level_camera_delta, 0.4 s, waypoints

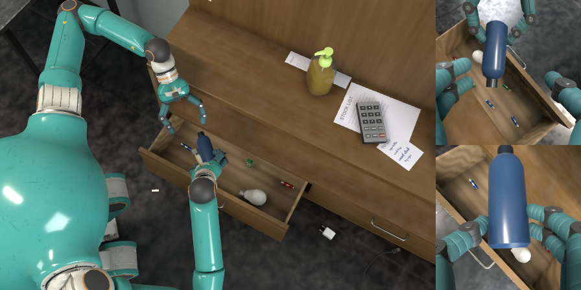R -63 1282 509, 3 75 66, 90 -31 30, 36, tips 0 -28 145, 12 26 146, -12 26 146. L -127 1201 592, 29 76 -58, -94 10 -33, 79, tips 0 49 145, 12 -47 147, -12 -47 147. Camera 1737, -3 92 40, 100 3 0

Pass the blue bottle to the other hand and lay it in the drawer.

R480491486501496500485t500527489i500479493m500479493 L500500500500500500501t500500500i500501500m500501500
